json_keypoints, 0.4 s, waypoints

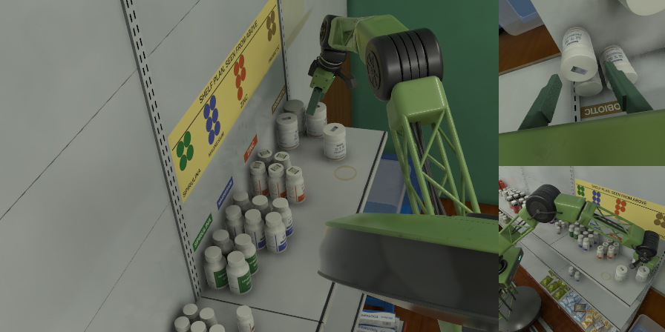R 1059 -151 104, 24 23 -94, -69 72 0, 72. Base. Camera -385 528 1145, 75 -24 -61, -38 -92 -11
{"arm": {"points": [1030.2, -178.0, 216.9, 1090.9, -183.7, 103.9, 1027.4, -117.8, 103.5]}, "base": [0.0, 0.0, 0.000]}

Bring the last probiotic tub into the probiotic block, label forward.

{"arm": {"points": [940.5, -145.3, 226.6, 974.3, -176.2, 106.6, 907.7, -113.4, 106.6]}, "base": [-0.1, 0.1, 0.000]}
